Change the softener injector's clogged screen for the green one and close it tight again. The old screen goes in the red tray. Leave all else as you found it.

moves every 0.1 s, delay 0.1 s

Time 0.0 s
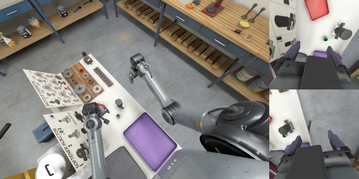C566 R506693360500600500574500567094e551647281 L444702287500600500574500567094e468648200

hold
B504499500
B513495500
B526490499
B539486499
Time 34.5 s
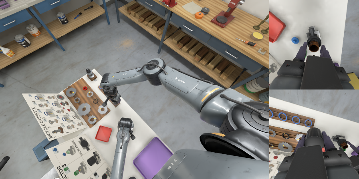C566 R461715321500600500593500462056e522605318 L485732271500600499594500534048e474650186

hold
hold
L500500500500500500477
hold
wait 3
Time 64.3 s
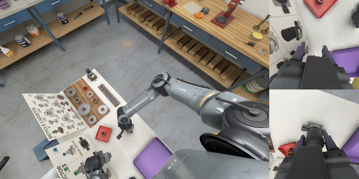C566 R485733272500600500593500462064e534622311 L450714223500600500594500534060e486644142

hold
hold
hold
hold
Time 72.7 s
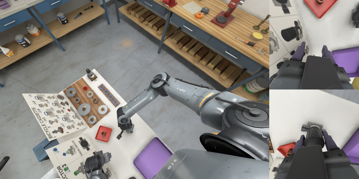C566 R485734272500600500593500462065e533622311 L450714223500600500594500534060e486644142

hold
hold
hold
R500500499500512500500
R500500499500532500500e515512495
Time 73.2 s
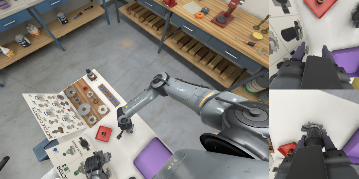C566 R485734272500600500593500462056e533622311 L450714223500600500594500534060e486644142

R500500499500546500500
R499500499500550500500
R499500500500550500500
R499500500500550500500
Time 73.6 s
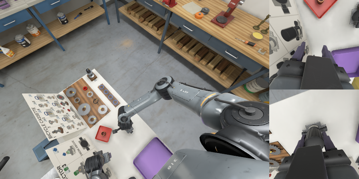C566 R485734272500600500561500421056e540628308 L450715223500600500594500534060e486644142

R499500500500550501500
R499500500500551501500
R499500501500551500500
R499500501500550500500e517515482
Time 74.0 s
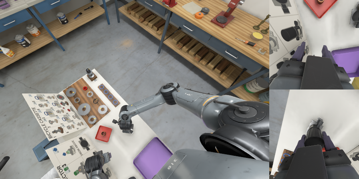C566 R485734271500600500488500401056e547634303 L450715223500600500594500534060e486644142

R499500501500550500500
R499500502500550500500
R499500502500550500500
R499500502500550500500
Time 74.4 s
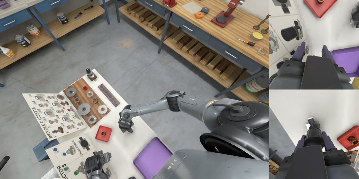C566 R485734271500600500416500446056e554641294 L450715223500600499594500534060e486644142

R499500502500550500500
R500500502500550500500e516512473
R500500502500550500500
R500500502500550500500
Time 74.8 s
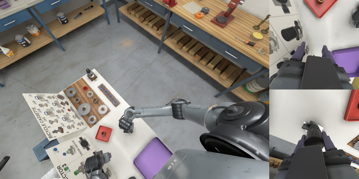C566 R484734271500600500402500521056e561646284 L449715223500600499594500534060e486644142

R501500502500550500500
R501500502500550500500
R501500502500550500500
R501500502500550500500
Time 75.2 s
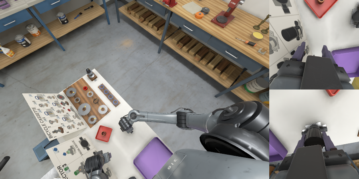C566 R484734271500600500445500583056e566649271 L449715223500600499594500534060e486644142

R502500501500550500500
R502500501500550500500
R502500501500550500500
R502500500500550500500
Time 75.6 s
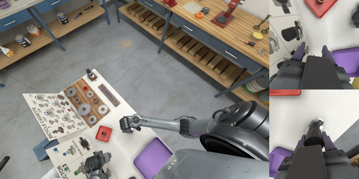C566 R484735272500600500510500600056e569651261 L449715223500600499594500534060e486644142

R502500500500550500500
R502500500500550500500
R501500499500550500500
R501500499500550500500
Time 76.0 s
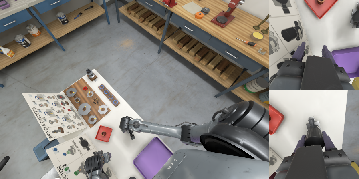C566 R484735272500600500577500564056e569651253 L449715223500600499594500534060e486644142

R501500499499550500500
R500500499499550500500
R500500499500542500500
R500500499500527500500
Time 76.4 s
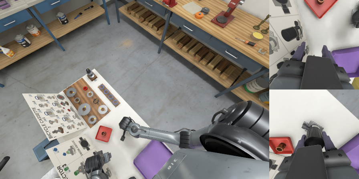C566 R485735272500600500598500482056e565651245 L450715223500600499594500534060e486644142

R500500500500515500500
hold
hold
R500500501500504500519
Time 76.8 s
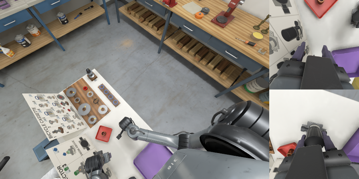C566 R485735272500600500592500460056e563650243 L449715223500600499594500534060e486644142

hold
hold
hold
hold
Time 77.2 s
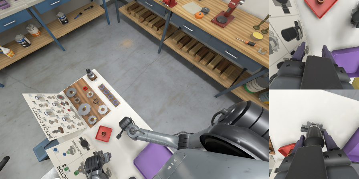C566 R485735272500600500591500458065e563650243 L449715223500600500594500534060e486644142

hold
R499498500
R499488500
R500476500
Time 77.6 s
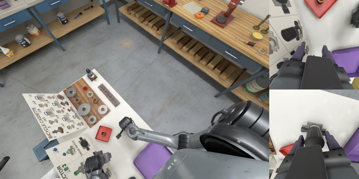C566 R485735272500600500590500457075e563650242 L450715223500600500594500534060e486644142

R499464502
R497457506
R490461519
R484470532
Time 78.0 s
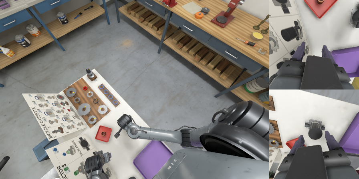C566 R484720273499600500590500457075e567651250 L450715223500600500594500534060e486644142

R479478540
R479485542
R480488539
R483489534
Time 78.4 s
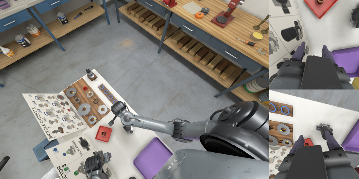C566 R475709292500600500590500457075e558651258 L450715223500600500594500534060e486644142

R488492525
R493495515
R497498507
hold
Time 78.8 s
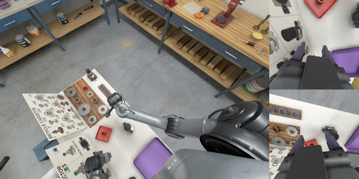C566 R470705301500600499590500457075e550650263 L450715223500600500594500534060e486644142

hold
hold
hold
hold
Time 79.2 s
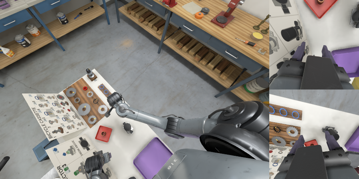C566 R470705301500600500590500457075e550649263 L450715223500600500594500534060e486644142

hold
hold
hold
hold
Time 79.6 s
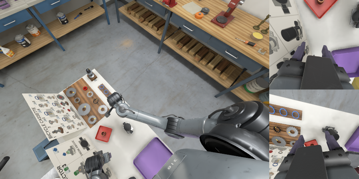C566 R470705301500600500590500457075e550649263 L450715223500600500594500534060e486644142

done
